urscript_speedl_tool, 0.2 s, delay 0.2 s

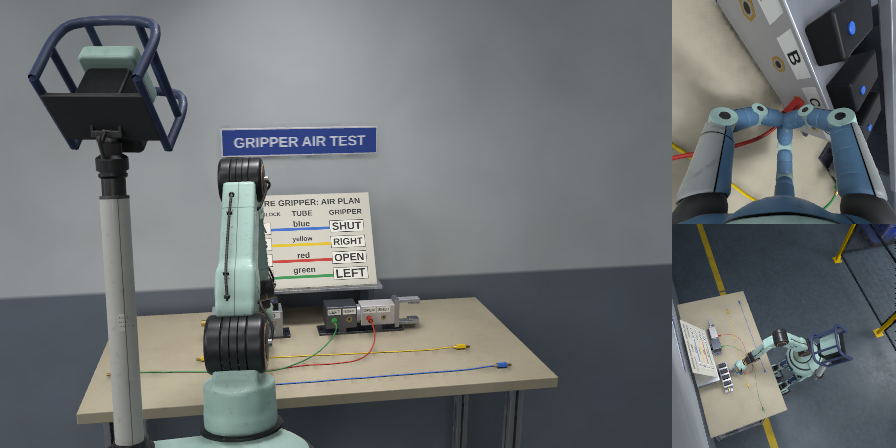R -230 753 1830, -11 72 68, 79 -35 50, 1, tips 0 -9 133, 5 3 131, -8 6 134. Base. Camera 804, 0 24 97, 100 0 0

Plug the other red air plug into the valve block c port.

speedl(in_tool([-0.001, 0.001, -0.013, 0.00, 0.00, 0.00]), a=5)
rq_move(220)
set_thumb([0.000, -0.046, 0.014])
set_index([0.046, 0.026, 0.014])
set_middle([-0.050, 0.030, 0.014])
set_base([-0.002, 0.000, 0.00])
